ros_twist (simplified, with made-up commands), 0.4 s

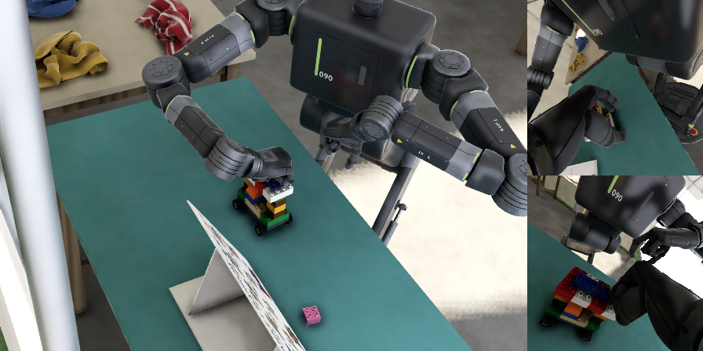R 325 -23 152, -29 6 -95, -86 42 29, 0, tips 21 44 80, 18 47 124, 6 44 74, -10 40 66, -22 39 60. L 218 83 203, 0 0 -100, 41 91 0, 44, tips 15 -17 124, 23 -76 126, 7 -77 125, -10 -40 66, -21 -40 59. Base. Camera 1445 511 1341, -65 -33 -69, -52 85 8

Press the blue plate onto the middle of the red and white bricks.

right_twist: {linear: {x: 0.005, y: 0.004, z: 0.053}, angular: {x: 0.00, y: 0.00, z: 0.00}}
right_gripper: {position: 0.000}
right_thumb: {thumb_x: 0.000, thumb_y: 0.000, thumb_z: 0.000}
right_index: {index_x: -0.002, index_y: 0.004, index_z: 0.002}
right_middle: {middle_x: 0.000, middle_y: 0.000, middle_z: 0.000}
right_ring: {ring_x: 0.000, ring_y: 0.000, ring_z: 0.000}
right_little: {little_x: 0.000, little_y: 0.000, little_z: 0.000}
left_twist: {linear: {x: 0.003, y: -0.001, z: -0.001}, angular: {x: 0.00, y: 0.00, z: 0.00}}
left_gripper: {position: 0.044}
left_thumb: {thumb_x: 0.000, thumb_y: 0.000, thumb_z: 0.000}
left_index: {index_x: 0.000, index_y: 0.000, index_z: 0.000}
left_middle: {middle_x: 0.000, middle_y: 0.000, middle_z: 0.000}
left_ring: {ring_x: 0.000, ring_y: 0.000, ring_z: 0.000}
left_little: {little_x: 0.000, little_y: 0.000, little_z: 0.000}
cmd_vel: {linear: {x: 0.000, y: 0.000}, angular: {z: 0.000}}
